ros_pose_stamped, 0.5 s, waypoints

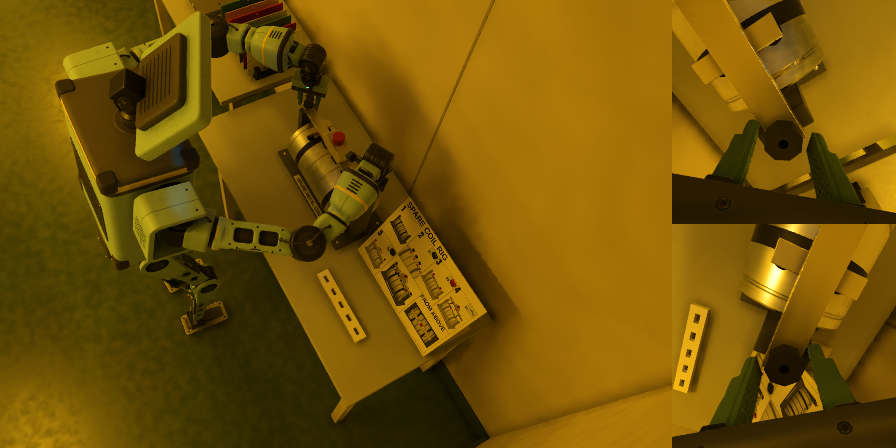R 569 -318 278, 0 0 -100, 81 59 0, 45. L 567 67 279, 0 0 -100, -73 68 0, 46. Base. Camera -57 -943 1826, 28 34 -90, 87 -48 9
right_pose: {position: {x: 0.5689, y: -0.3180, z: 0.2781}, orientation: {x: 0.455, y: 0.891, z: -0.002, w: 0.002}}
right_gripper: {position: 0.0446}
left_pose: {position: {x: 0.5675, y: 0.0668, z: 0.2792}, orientation: {x: 0.397, y: -0.918, z: -0.001, w: 0.002}}
left_gripper: {position: 0.0456}
base: {forward: 0.0000, left: 0.0000, turn_left: 0.000}

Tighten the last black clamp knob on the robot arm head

right_pose: {position: {x: 0.5690, y: -0.3181, z: 0.2782}, orientation: {x: -0.049, y: 0.999, z: -0.002, w: 0.002}}
left_pose: {position: {x: 0.5672, y: 0.0670, z: 0.2790}, orientation: {x: 0.802, y: -0.597, z: 0.000, w: -0.001}}
base: {forward: -0.0001, left: -0.0001, turn_left: 0.000}
